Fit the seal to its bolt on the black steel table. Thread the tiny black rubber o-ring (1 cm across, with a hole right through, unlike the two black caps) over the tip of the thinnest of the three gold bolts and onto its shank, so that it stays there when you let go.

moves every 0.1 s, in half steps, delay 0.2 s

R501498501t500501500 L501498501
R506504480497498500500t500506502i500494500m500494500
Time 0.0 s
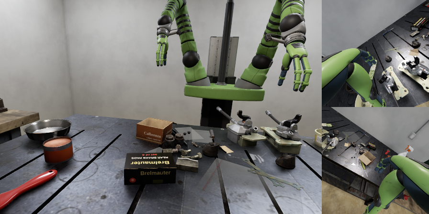C513 R502498498500600500483500402118t515472641i523610644m506610644e526395603 L618513417500600500517500598118t515527641i523390644m506390644e662405513

R511516449494496500500t500511502i500488500m500488500
R515526417490496501500t500511504i500488500m500488500
R518532400489496500500t500512501i500488500m500488500
R518530405487496501500t500510500i500488500m500488500
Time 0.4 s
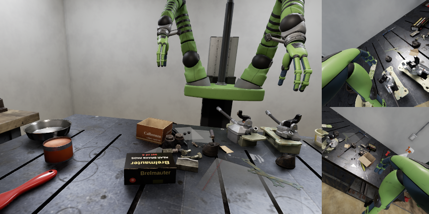C513 R503500493500600498484498401106t515480643i523602644m506602644e525395600 L619513417500600500517500598118t515527641i523390644m506390644e662405513

R517526421490494501500t500506498i500488500m500488500
R514520432490496501500t500505499i500488500m500488500
R514518438492496500500t500506501i500488500m500488500
R513518436492496500500i500488500m500488500
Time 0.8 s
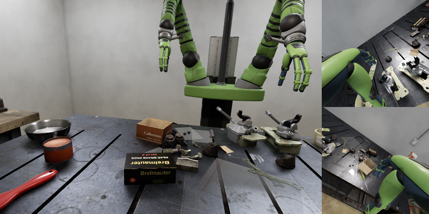C513 R506505477499600493487493401081t515491644i523587644m506587644e517396585 L618513417500600500517500598118t515527641i523390644m506390644e662405513

R511518438493496501500t500508499i500488500m500488500
R511518435493496501500t500506500i500488500m500488500
R512520431492498500500t500509501i500488500m500488500
R514522424490496501500t500512502i500488500m500488500
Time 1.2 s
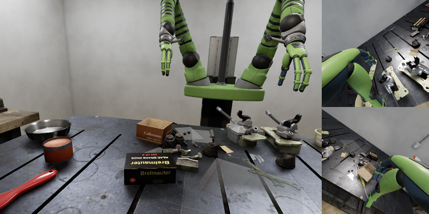C513 R508509465500599488489488401060t515497645i523572644m506572644e511399575 L618513417500600500517500598118t515527641i523390644m506390644e662405513

R515524414489496500500t500512501i500489500m500488500
R517526404487496501500t500512501i500494500m500495500
R517530395487496501500t500512501i500496500m500496500
R519532392487494501500t500512500
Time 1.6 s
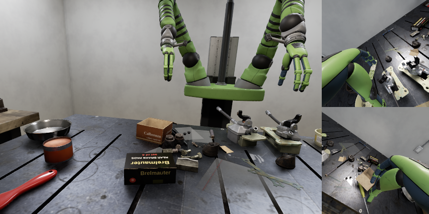C513 R510513451500599483491483402032t515510646i523557644m506557644e506404563 L618513417500600500517500598118t515527641i523390644m506390644e662405513

R519532392487494501500t500512500
R519530398487494501500t500504500i499496498m500497499
R517530401487494501500i500499500m500499500
R518528405487494501500t500501500i500499500
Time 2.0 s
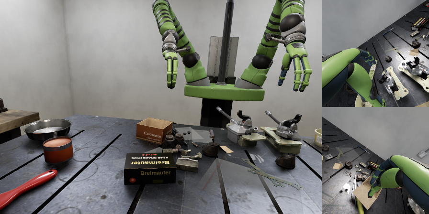C513 R513519432500597477495477403015t515525647i523555644m506555644e497416549 L618513417500600500517500598118t515527641i523390644m506390644e662405513

R518528408486494500500t500513500i499495498m500497499
R518528414486494500500t500499500i500501500m500501500
R515526419486494500500t500500499m500501500e483574441
R512524425487494501500e488568446
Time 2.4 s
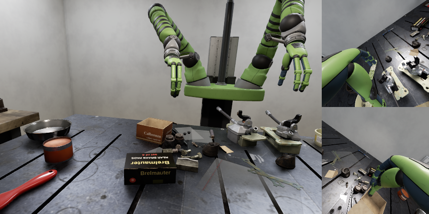C513 R516525415500595470498470405006t515531647i522551642m506553643e491428536 L618513417500600500517500598118t515527641i523390644m506390644e662405513

R512520431487494501500
R513518439487494501500
R510516450487496501500
R508510469
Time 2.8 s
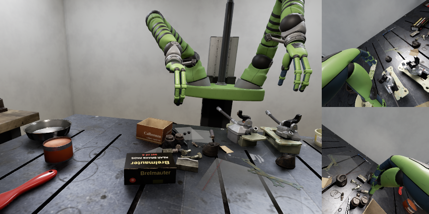C513 R519529401501593464502464407011t515529646i523554644m506555644e489440526 L618513417500600500517500598118t515527641i523390644m506390644e662405513

hold
R501498499
hold
hold
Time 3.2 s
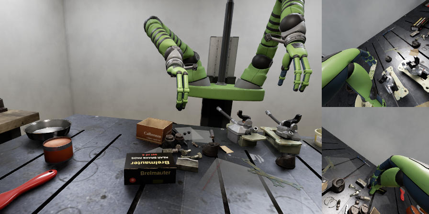C513 R520531396501591459503459409011t516529646i523554644m506555644e487448522 L618513417500600500517500598118t515527641i523390644m506390644e662405513

hold
hold
R503496503
R504494504
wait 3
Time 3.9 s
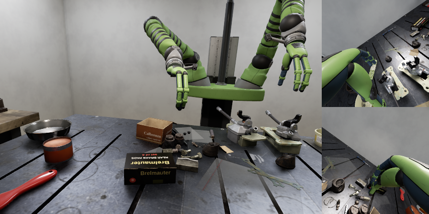C513 R519531396501591459503459409011t516529646i523554644m506555644e487448523 L618513417500600500517500598118t515527641i523390644m506390644e662405513

R506516480
R508534458497500500500
R513552436496500499500
R512558433494502500500
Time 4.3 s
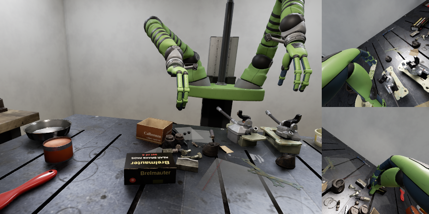C513 R520531394501591459503459409011t516529646i523554644m506555644e487448522 L618513417500600500517500598118t515527641i523390644m506390644e662405513

R513558436494502500500e521582445
R513560442494502500500e522580452
R511560449494502500500e521582456
R511560455494502500500e520580463
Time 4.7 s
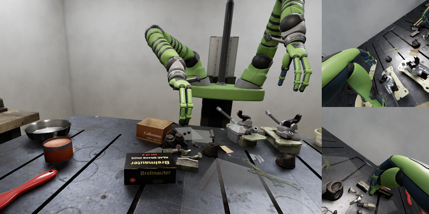C513 R522542383501590457502457410011t516529646i523554644m506555644e490461513 L618513417500600500517500598118t515527641i523390644m506390644e662405513

R508554463493502501500
R507546470
R506530483
hold
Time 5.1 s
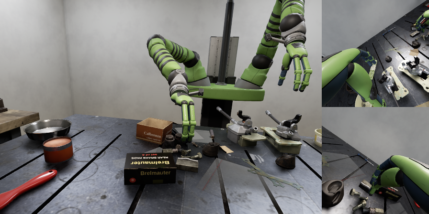C513 R523552375501589454501454411011t516529646i523554644m506555644e493474506 L618513417500600500517500598118t515527641i523390644m506390644e662405513

hold
hold
R500510500e496526501
R500522500
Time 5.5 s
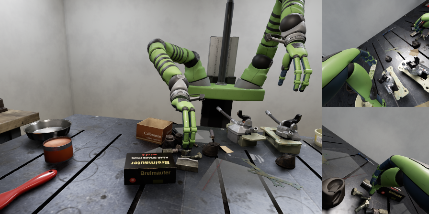C513 R524555373501589453501453411011t516529646i523554644m506555644e494479505 L618513417500600500517500598118t515527641i523390644m506390644e662405513

R500530500
R500524500e497538500
hold
hold
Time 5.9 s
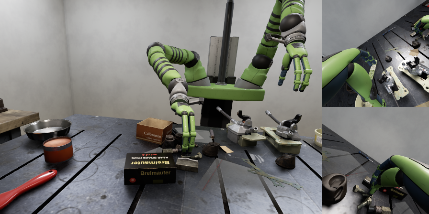C513 R524559373501589454501454411011t516529646i523554644m506555644e493484505 L618513417500600500517500598118t515527641i523390644m506390644e662405513

hold
Rt499498500
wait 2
R501502501t499498500
R501504501
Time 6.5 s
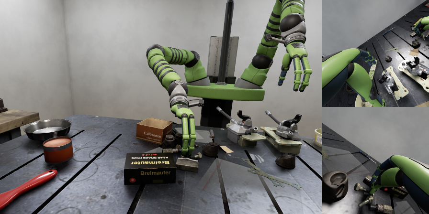C513 R524560372501588453501453412011t515528646i523554644m506555644e493487505 L618513417500600500517500598118t515527641i523390644m506390644e662405513

hold
Rt500498500
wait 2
R497500500t500497500
R494498497
R490496496
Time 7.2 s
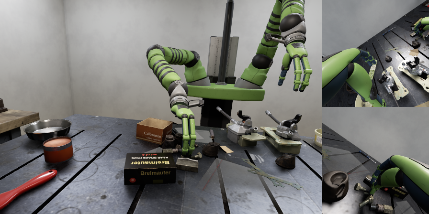C513 R524560372501588453501453412011t515528646i523554644m506555644e493487505 L618513417500600500517500598118t515527641i523390644m506390644e661405513

R486498497
R479498496
R473498496
R466498494e494520503
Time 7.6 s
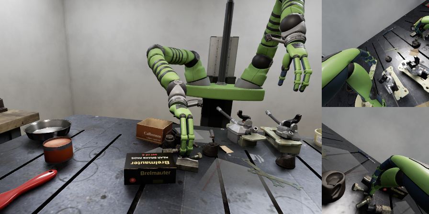C513 R522560372501589453501453411013t515527646i523554644m506555644e493487505 L618513417500600500517500598118t515527641i523390644m506390644e661405513

R463498494e493522504
R466500494e494520506
R469498494t500499500e500510500
R476500496
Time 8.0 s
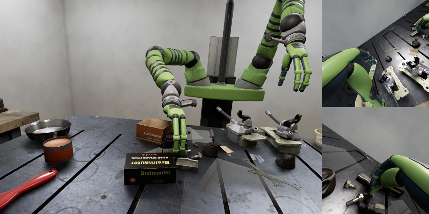C513 R516560370501589454501454411013t515526646i523554644m506555644e492488506 L618513417500600500517500598118t515527641i523390644m506390644e662405513

R480500497
R489498500t499500500
R501490501
R506478503t499500500
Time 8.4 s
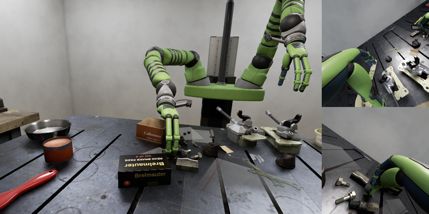C513 R512560369501588453501453412013t515526646i523554644m506554644e492489506 L618513417500600500517500598118t515527641i523390644m506390644e662405513

R511468503t500501500
R510470504
hold
hold
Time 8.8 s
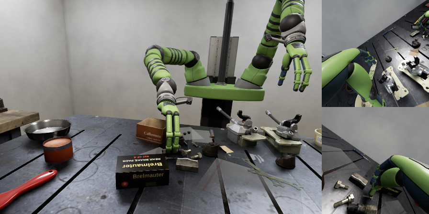C513 R513557370501589453501453412013t514527646i523554644m506554644e491487506 L618513417500600500517500598118t515527641i523390644m506390644e662405513

hold
R531472523500498500500t501497500i500503500m500503500
R557452548503494500500t501491500i500509500m500509500
R578444580506492500500t500486500i500513500m500513500
R572464603507490501500t500489500
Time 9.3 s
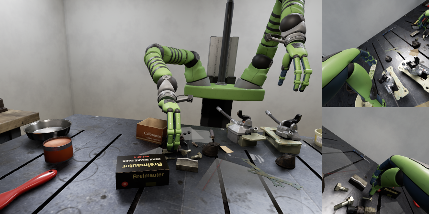C513 R514555370501589454502454411013t515527646i523555644m506555644e491485507 L618513417500600500517500598118t515527641i523390644m506390644e662405513

R563496613506490500500i500506500
R547522614506490500500e448498553
R530540600506490500500e458510543
R519542581506490500500
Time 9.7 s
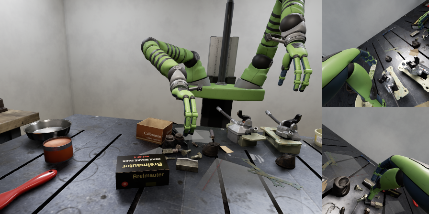C513 R526548386502590456506456410039t515514646i523568644m506568644e483477515 L618513417500600500517500598118t515527641i523390644m506390644e662405513

R509532551506494500500
R506516525
hold
hold
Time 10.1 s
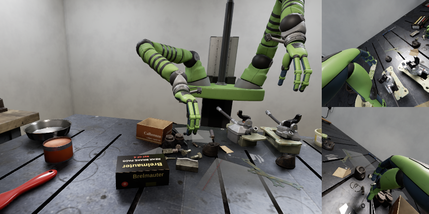C513 R530555400505591459511458410039t515514646i523568644m506568644e476479522 L618513417500600500517500598118t515527641i523390644m506390644e662405513

hold
hold
R500508500
R500520497
R501526499
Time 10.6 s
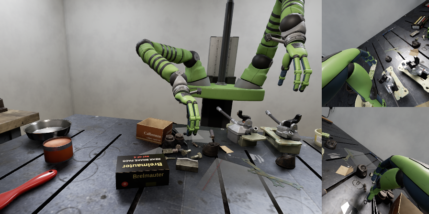C513 R530556401505591460511459409039t515514646i523568644m506568644e476478522 L618513417500600500517500598118t515527641i523390644m506390644e662405513

R501522499
R501512501
hold
hold
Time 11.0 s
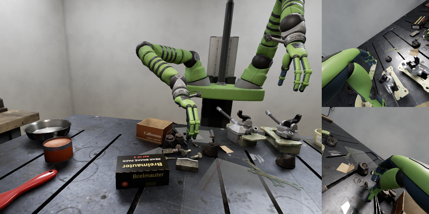C513 R530560401505591460511460409039t515514646i523568644m506568644e476482521 L618513417500600500517500598118t515527641i523390644m506390644e662405513

R501502499t500499500
R503500497
R501500493t500498500
R501500490
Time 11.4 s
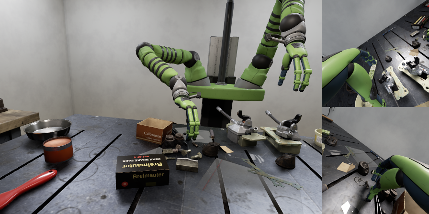C513 R530560401505591460511460409039t515514647i523568644m506568644e476483521 L618513417500600500517500598118t515527641i523390644m506390644e662405513

R500500486
R500502483t500501500
R500502480
R501502479t500501500
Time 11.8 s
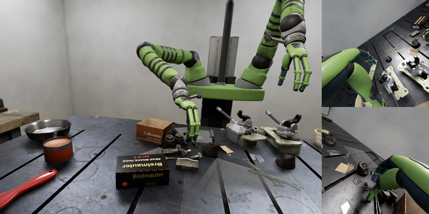C513 R530560399505592460511460409041t515512646i523568644m506568644e477482520 L618513417500600500517500598118t515527641i523390644m506390644e662405513

R500502483
hold
hold
hold
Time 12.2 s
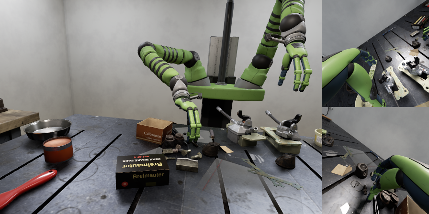C513 R530560395505592460511460409039t515514646i523568644m506568644e479482518 L618513417500600500517500598118t515527641i523390644m506390644e662405513

hold
hold
hold
Rt500499500
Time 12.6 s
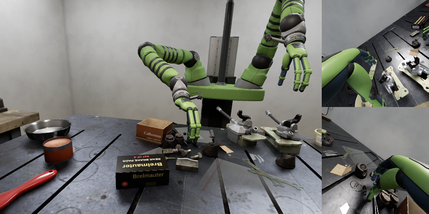C513 R530560395505592460511460409039t515514646i523568644m506568644e479483517 L618513417500600500517500598118t515527641i523390644m506390644e662405513

hold
Rt500498500
hold
R503500497
R504500490
R507502479
R508502469
R510502462
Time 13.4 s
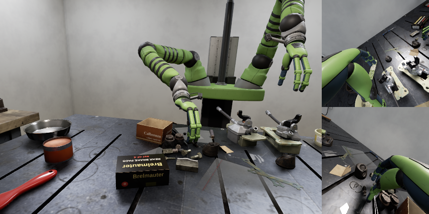C513 R530560394505592460511460409040t515513646i523568644m506568644e480483517 L618513417500600500517500598118t515527641i523390644m506390644e662405513

R513502459
R514502458
R513502459t501501500
R510502459
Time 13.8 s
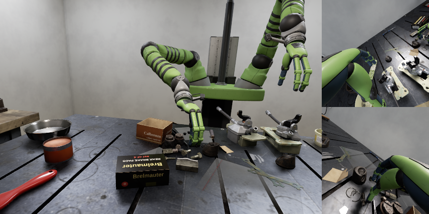C513 R532560388505592460511460409041t514512646i523568644m506568644e484483513 L618513417500600500517500598118t515527641i523390644m506390644e662405513

R507502459
R500502460t501501500e537502472
R491502460
R484502462t500501500
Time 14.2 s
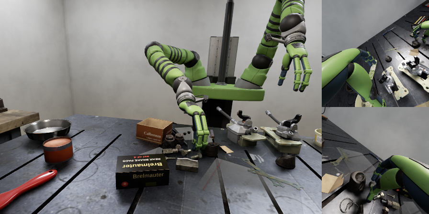C513 R533560380505592460511460409040t515513646i523568644m506568644e490483507 L618513417500600500517500598118t515527641i523390644m506390644e662405513

R480502463
R477502466
R473502468t499500500
R470502470
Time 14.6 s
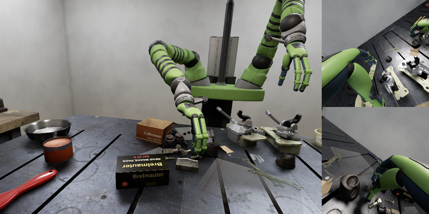C513 R531560374505592460511460409039t516514646i523568644m506568644e496482503 L619513417500600500517500598118t515527641i523390644m506390644e662405513

R466502475
R467502482t498499500
R466502489
R470500493t498498500
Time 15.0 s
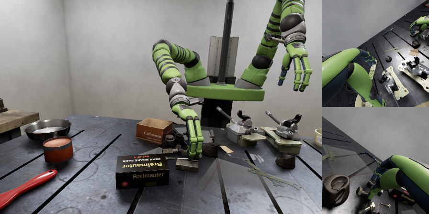C513 R526560369505592460511460409039t516515646i523568644m506568644e501481500 L618513417500600500517500598118t515527641i523390644m506390644e662405513

R476500496
R480500497
R486502500t500498499
R490502501
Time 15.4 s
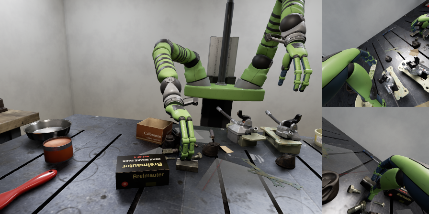C513 R521560367505592460511460409039t514514647i523568644m506568644e504480499 L618513417500600500517500598118t515527641i523390644m506390644e662405513

hold
Rt500497499
hold
hold
